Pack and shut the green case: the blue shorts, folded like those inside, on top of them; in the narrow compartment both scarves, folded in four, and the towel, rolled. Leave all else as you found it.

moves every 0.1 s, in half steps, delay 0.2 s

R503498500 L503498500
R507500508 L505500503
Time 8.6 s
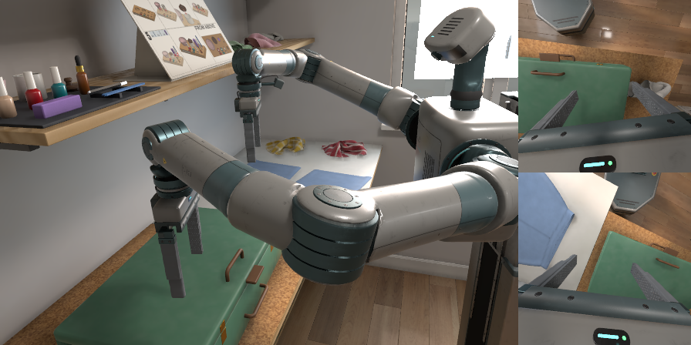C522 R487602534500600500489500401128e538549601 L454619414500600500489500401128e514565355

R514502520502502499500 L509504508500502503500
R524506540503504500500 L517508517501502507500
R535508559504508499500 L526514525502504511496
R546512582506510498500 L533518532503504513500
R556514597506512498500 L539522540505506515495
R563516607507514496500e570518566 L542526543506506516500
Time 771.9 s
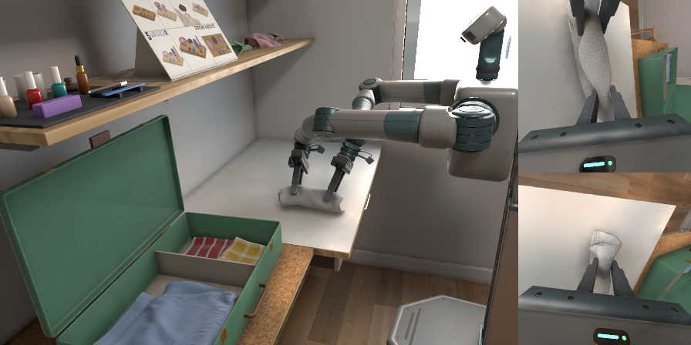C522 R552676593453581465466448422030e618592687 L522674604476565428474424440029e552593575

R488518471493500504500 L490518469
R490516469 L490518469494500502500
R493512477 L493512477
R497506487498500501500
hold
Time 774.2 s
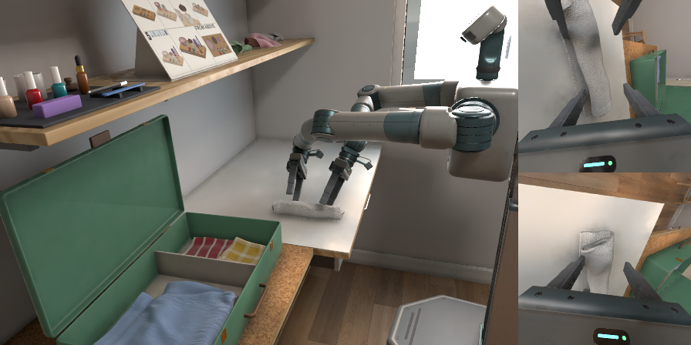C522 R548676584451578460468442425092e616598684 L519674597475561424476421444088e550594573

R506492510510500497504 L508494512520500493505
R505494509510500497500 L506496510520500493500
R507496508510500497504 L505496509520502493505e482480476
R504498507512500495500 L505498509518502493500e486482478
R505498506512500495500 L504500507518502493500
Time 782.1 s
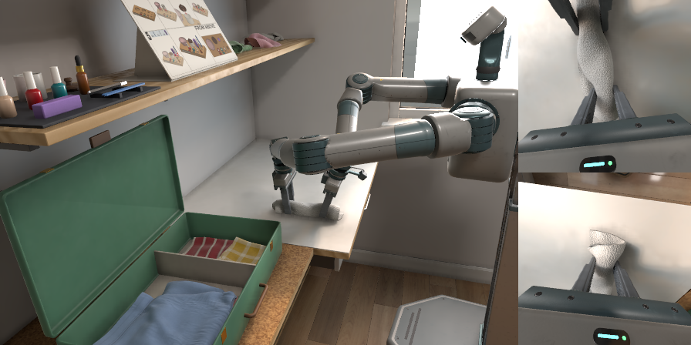C522 R547683583478595524461514409040e591578636 L516683595509599512462514409038e529595507

L501498502501500502503
hold
hold
L503498500500500500497
hold
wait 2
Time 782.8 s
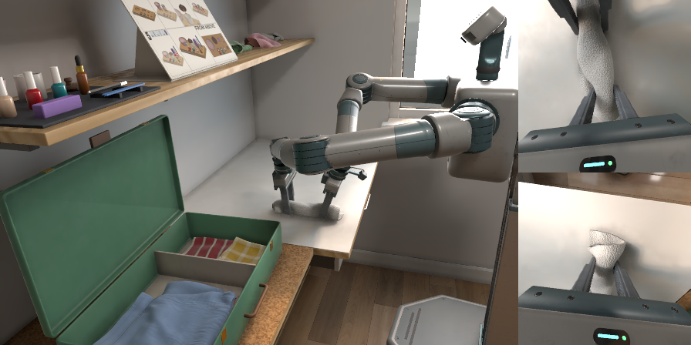C522 R547682583478595524461514409040e591578636 L516683595509599512461515409038e529595506

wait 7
R503498500497500500500 L503496500497500503500
R502496499494500502500 L502494499493500504500
R502494499490500503500 L502492499488500505500e499484527
R502492499487500506497 L502490499485500507500
R500490497482500507496 L500488497481500508500
R502488496479500510500 L502488496477500510500
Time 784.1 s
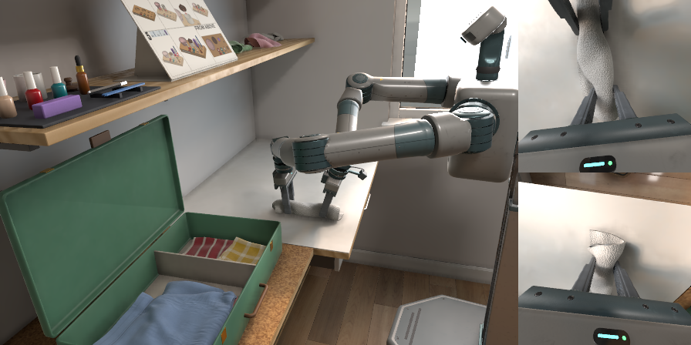C522 R547682583477595522461512409040e592578637 L516683595508599509461512409038e529594508

R502488496477500510503 L500488497477500510500
R500488494477500510500 L500488497475500511497
R500490494477500510500 L500490494475500511496
R500490494477500510497 L502488496475502511500
R500492494477500510500 L500490494475500511503
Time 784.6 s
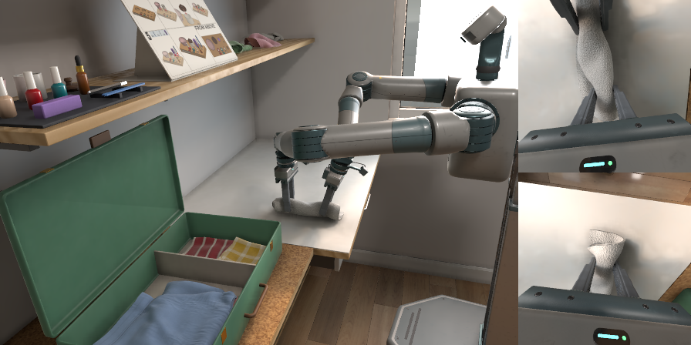C522 R547680582472596509461497408039e594578647 L516681594502600495461496408035e529590517

R500492494477500510500 L502490496475500511500
R500492497477500510500 L500490497475500511500
R502492496477500510500 L499490496475500511500
R499492496476500512500 L500490494475500511500
R500492494476500512500 L502490496475500511497
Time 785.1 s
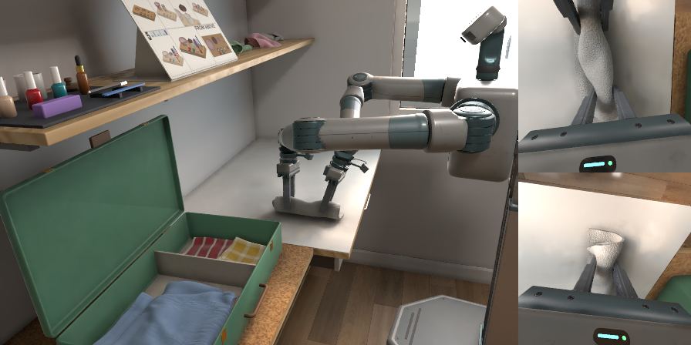C522 R546679581466594494461480410037e598581657 L515680593495598478462478410037e530587527

R500492494475500511500 L502490496474500512509e516494568
R500492494475498511497 L500492497475500511500
R502494496475500511496 L500490497475500511500
R500494494475500511500 L500492494474500509500
R500494494477500510503 L500492494474500509500
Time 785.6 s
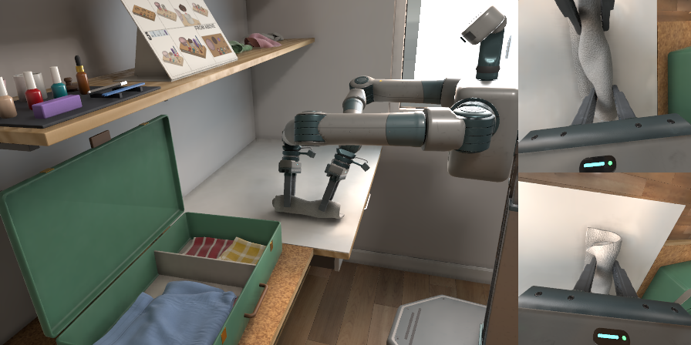C522 R546678580459589479463463415034e603587667 L515678592488592462464460416036e533586539

R500494494477500510500e532536544 L500492494475500511500
R500494494478500511500 L500492494475500511500
R500494494478500511500 L499492493475498511500
R499494493478500511500 L500492494475500511500
R499494493477500510500 L500494494475500511500
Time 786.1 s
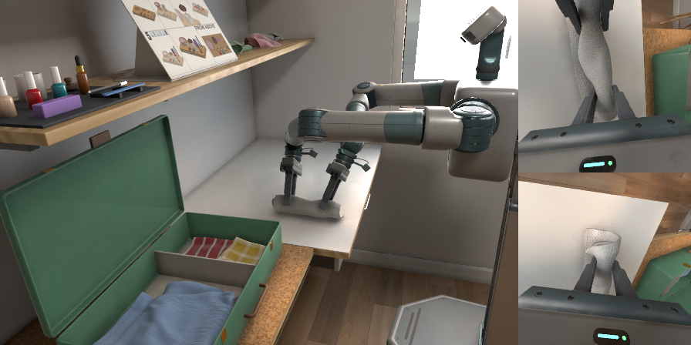C522 R546677579454582465466448422036e609594676 L515677591483583447467444424036e536587550

R499496493477500510500 L501494492475500511500
R499496493477500510500 L501494492475498511500
R499496493478500511500 L501494492475498511500
R498496491478500511500 L499494493475500511500
R498496491478500511500 L499496493475500511500
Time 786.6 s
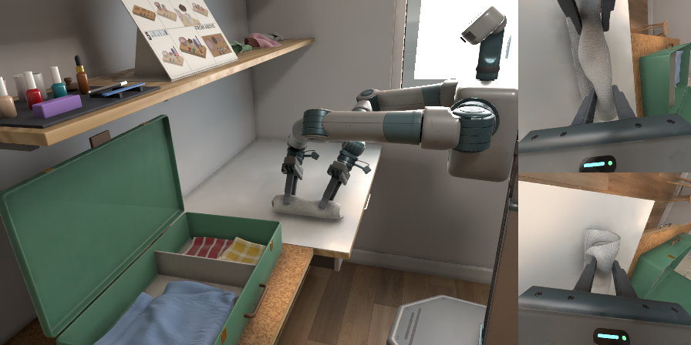C522 R545677578449572453470434431036e616604682 L514676590478571433472430434036e541590559

R498498489478500511500 L498496491475500511500
R495500485478500511500 L497500487477500510500
R493500480479500510500 L496500483478500508500e528528536
R492502475484500509500 L492502475482500507500
R491504474488500505500 L492504472488500505500
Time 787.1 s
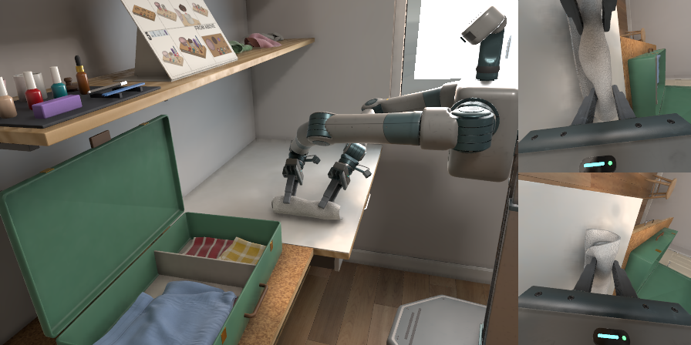C522 R544676576444561443475423442036e623616686 L514676589474557422477418447036e546596568

R493504480493500504500 L493502477493500504500
R497502487
hold
hold
L502498499
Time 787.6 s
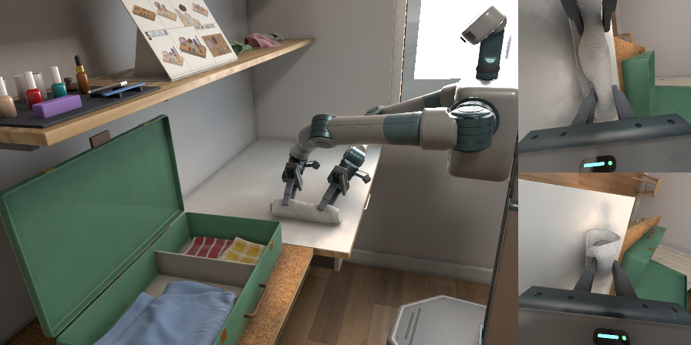C522 R543677572442554439478417448036e625624685 L512677585472549418480413455036e548598570

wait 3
R500498497
L500498497
hold
R500498497
hold
hold
R503496497502500499500 L503496497503500500500
R504494499503500497497 L504492499506500498497
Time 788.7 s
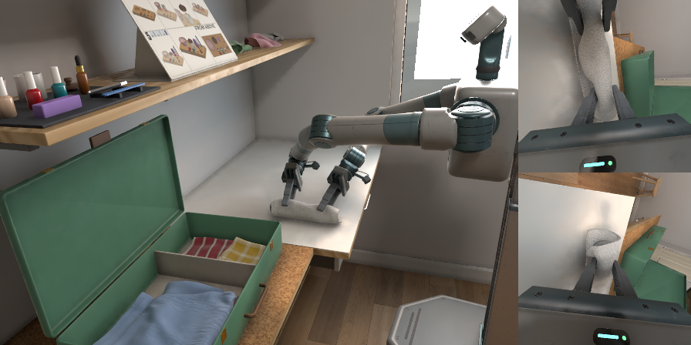C522 R542677572442553438478417449036e625624684 L512677584472549417480413455036e548598570

R504488499506500498509 L506488500510500497496
R504484502509500498500 L504484502513500494500
R505478503510500497497 L507480505518500493500
R505474506512500495500e474440501 L507472508520502493500
R507468508513500494500 L506466510522502492500
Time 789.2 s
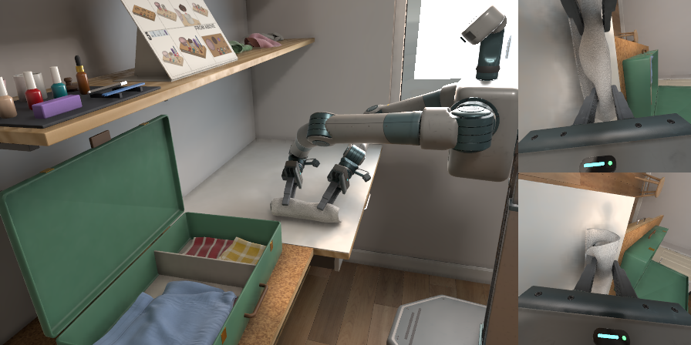C522 R543676572443556440477419446035e624622684 L512676585473554420478416450033e546596567

R505464509515500493500 L506464513522502492500
R503458513518502493500 L503458516522502492500
R503452516519504492500 L504452520522504492500
R503448521521504490500 L504446523522504489500
R501442523522504489500 L505442527522504489500
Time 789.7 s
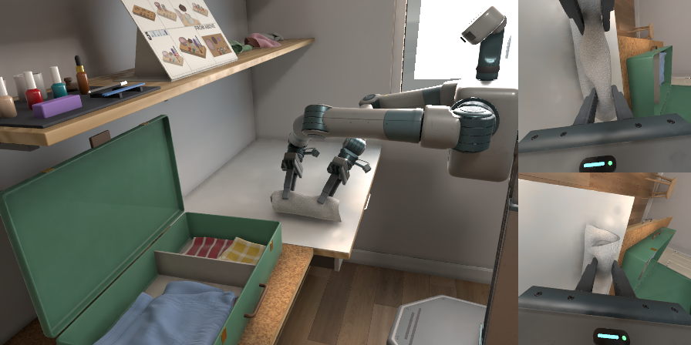C522 R543669574445564446474425439032e619609684 L513669587475566430473425439033e541587560

R502440524522504489500 L505438530522504489500e492454478
R502438527522506489500 L503438534521504490500e497454484
R502440530521506490500 L504438536519506492500e499456490
R500440531519506492500 L506442537516506491500
R502444533516506491500 L504444539516506491500
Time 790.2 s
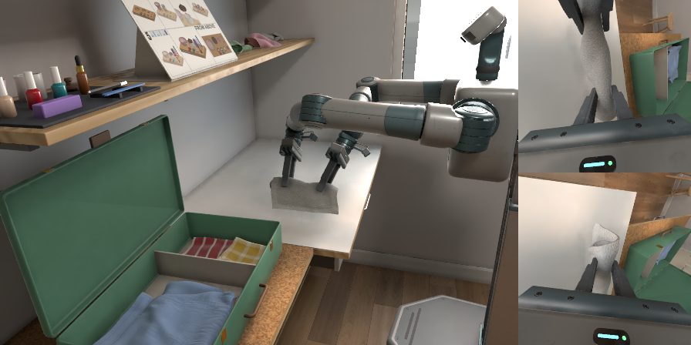C522 R543658579448574458466437430032e613589682 L513658593478578441467437430033e539577554

R502446536515506493500 L504446541515506493500
R501446538513506494500e509426498 L504446544513506494500
R500448540513506494500e510428497 L505448546512506495500
R500450540510506494500 L505450546512506495500
R500456537510506494500 L504456541510506494500
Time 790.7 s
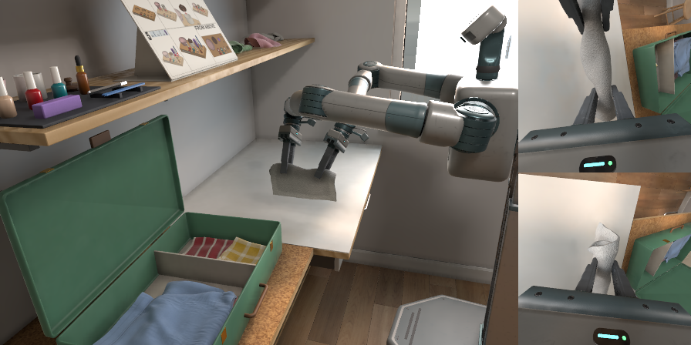C522 R543647586450581469461447425032e613573680 L513648602480585451460447425033e539570553

R500466531 L504466536509504495500
R501474523506504498500 L502474527506504498500
R502484514 L503484516504502499500
L502490509
R504496502502500499500
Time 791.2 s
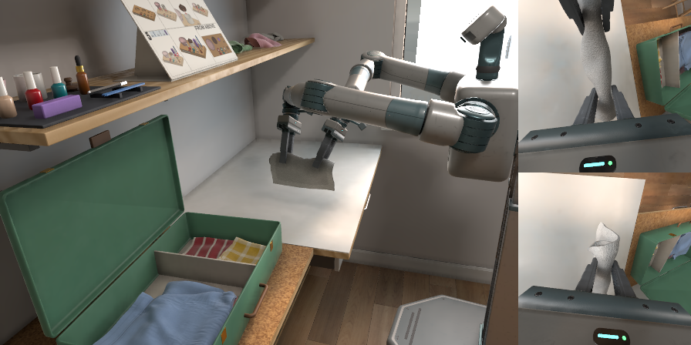C522 R542640593452584475456452424032e616562681 L514640609481588456456453423033e541566555

hold
R502498499
hold
R502498499
hold
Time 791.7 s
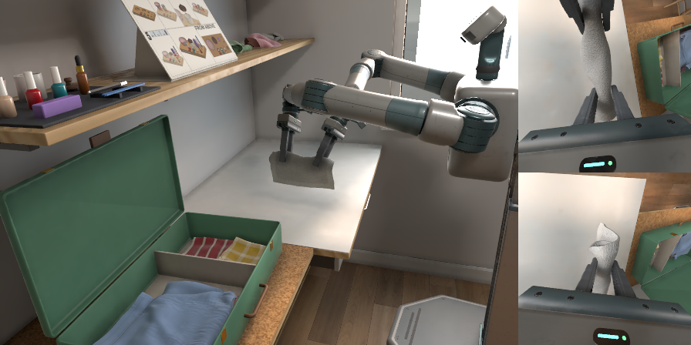C522 R542640593453585476456453423032e616561681 L514640610482588457456454423033e541566556

hold
hold
hold
B500502500
B501503501
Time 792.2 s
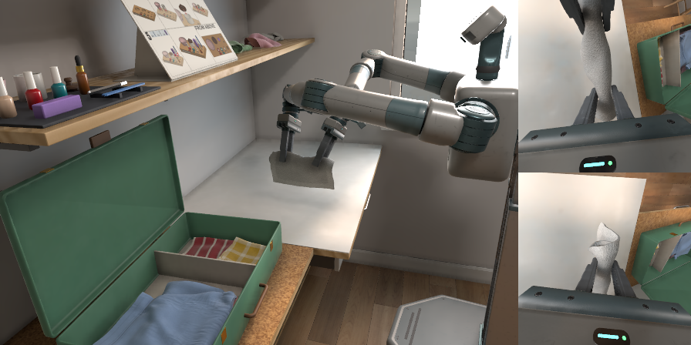C522 R542640593453585476456453423032e616561681 L514640610482588457456454423033e541566556

B501505501
B501506502
B501508502
B501509502
B501510502
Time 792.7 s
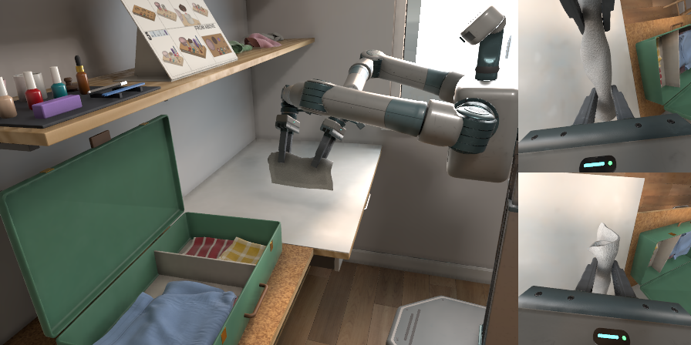C522 R541640591453585475456453423032e614561679 L512640608482588457456454423033e540566554

B502510503
B502510503
B502510503
B502510502
B502509502
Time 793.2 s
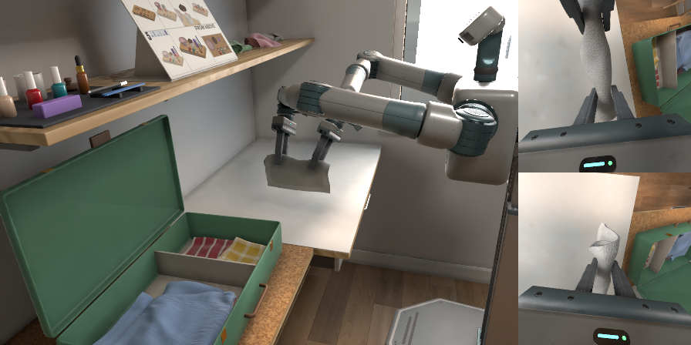C522 R537640586453585475457453423032e610561674 L508640602482588457457454423033e537566548

B501509502
B501508502
B501506502
B501504501
B500503501
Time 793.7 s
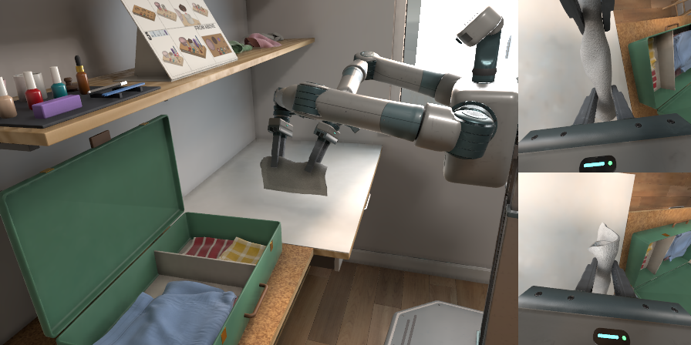C522 R534640581453585475458453422032e606561670 L505640597482588457458454422033e534566544

hold
B500501500
B500502500
B501503501
B501505502
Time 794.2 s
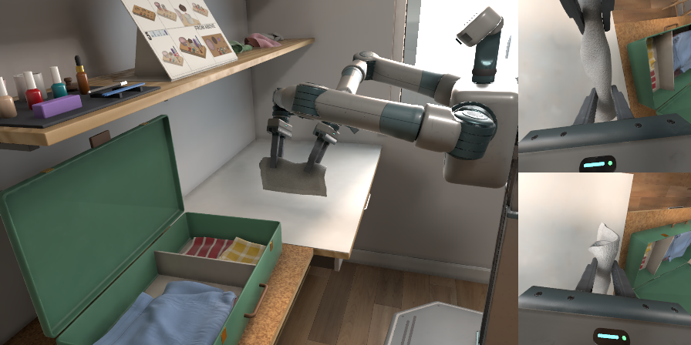C522 R533640580453585475458453422032e605561668 L504640595482588457458454422033e533566542

B501506502
B501508502
B501509502
B502509502
B502509502
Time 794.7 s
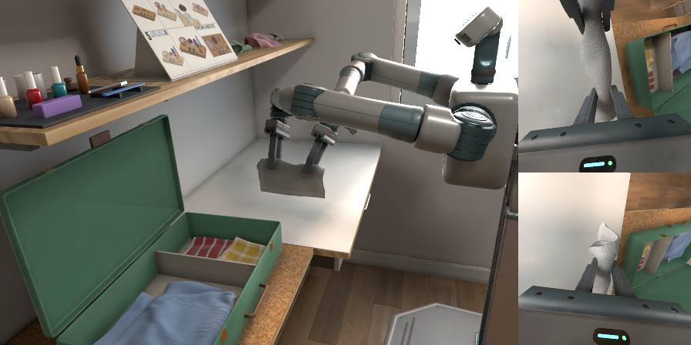C522 R531640576453585474458453422032e602561666 L502640592483588457458454422033e531566539

L502498499 B502510503
B501511503
B501511502
B502510502
B502509502
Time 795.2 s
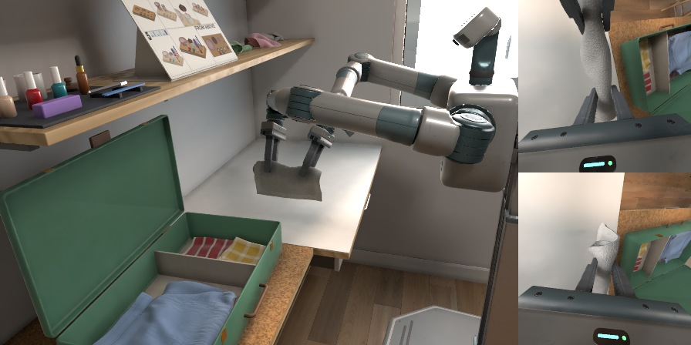C522 R527640571454585474459453422032e598561661 L498640586483588456459454421033e528566533

B501508502
B501507502
B501506502
B501505501
hold
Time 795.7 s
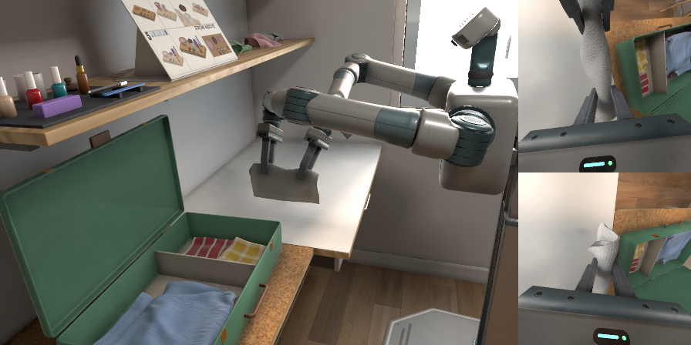C522 R524640566454585473460453421032e594561657 L495640581484588456460454421033e525566529

B500502501
hold
B500502500
B501503500
B501505501
